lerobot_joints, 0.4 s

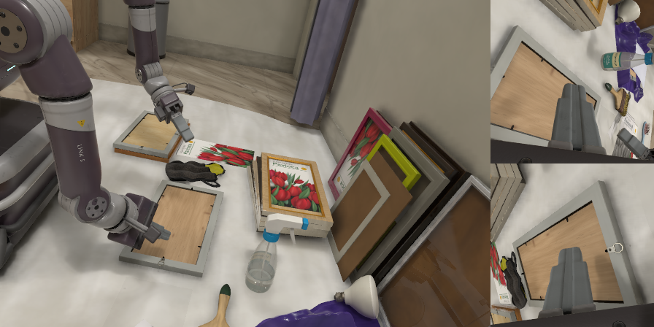R joints 5 54 52 67 -54 -42 -103, 514 -104 115, 53 50 -68, -21 -70 -68, 0. L joints 25 52 34 84 -71 -50 -109, 526 232 192, 63 -50 -59, 9 -71 70, 0. Torso joints 87. Camera 581 -726 655, 11 87 -48, 98 -3 18
{"right_j1.pos": 4.7, "right_j2.pos": 54.0, "right_j3.pos": 51.9, "right_j4.pos": 67.1, "right_j5.pos": -54.0, "right_j6.pos": -42.5, "right_j7.pos": -103.2, "right_grip.pos": 0, "left_j1.pos": 25.3, "left_j2.pos": 52.2, "left_j3.pos": 34.4, "left_j4.pos": 84.3, "left_j5.pos": -70.9, "left_j6.pos": -49.7, "left_j7.pos": -108.7, "left_grip.pos": 0, "t1.pos": 87.1}

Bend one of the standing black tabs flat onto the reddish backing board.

{"right_j1.pos": 2.7, "right_j2.pos": 64.3, "right_j3.pos": 44.5, "right_j4.pos": 63.9, "right_j5.pos": -57.7, "right_j6.pos": -37.7, "right_j7.pos": -84.9, "right_grip.pos": 0, "left_j1.pos": 22.9, "left_j2.pos": 76.9, "left_j3.pos": 19.6, "left_j4.pos": 67.2, "left_j5.pos": -88.6, "left_j6.pos": -41.0, "left_j7.pos": -72.8, "left_grip.pos": 0, "t1.pos": 87.1}
